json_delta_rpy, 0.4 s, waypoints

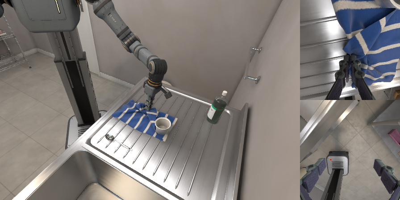R 642 -216 200, 0 0 -100, 0 -100 0, 106. L 491 413 25, -1 -13 -99, 60 -79 10, 2. Camera 1059 226 601, -71 24 -67, 28 96 5

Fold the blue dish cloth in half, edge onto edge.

{"right": {"position": {"x": -0.4, "y": 0.0, "z": 0.6}, "rotation": {"roll": 0.0, "pitch": -0.1, "yaw": 0.0}}, "left": {"position": {"x": -0.7, "y": 11.5, "z": 40.5}, "rotation": {"roll": 3.9, "pitch": -3.6, "yaw": -4.0}}}
